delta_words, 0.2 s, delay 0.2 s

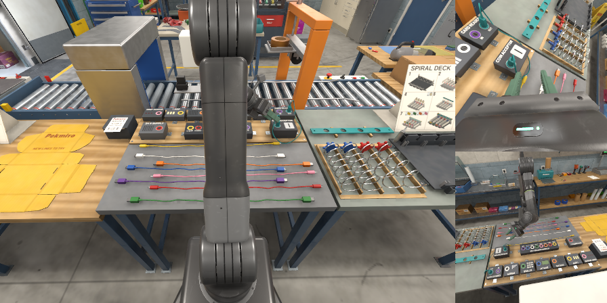R 183 460 652, 75 65 8, 42 -39 -82, 40. Base. Head 0 45. Camera 1452, 0 71 71, 100 0 0

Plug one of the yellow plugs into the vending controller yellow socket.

R left 6 down 30 near 14 tipaway 13 cw 12
